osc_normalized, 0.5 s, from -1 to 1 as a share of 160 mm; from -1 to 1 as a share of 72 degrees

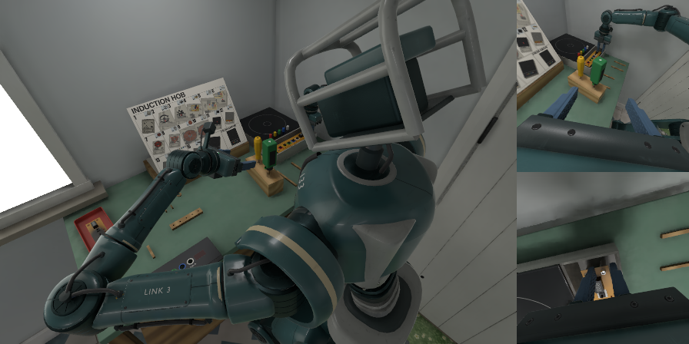R 462 -551 799, 1 0 -100, -98 17 -1, 26. L 376 -7 1025, 7 -86 -50, -100 -9 0, 86. Base. Camera -58 385 1488, 50 -55 -67, -76 -65 -3

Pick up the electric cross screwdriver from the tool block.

[-0.023, 0.095, 0.392, -0.016, -0.001, 0.053, 0.53, 0.000, 0.000, 0.000, 0.000, 0.000, 0.000, -0.57, 0.000, 0.000, 0.000]
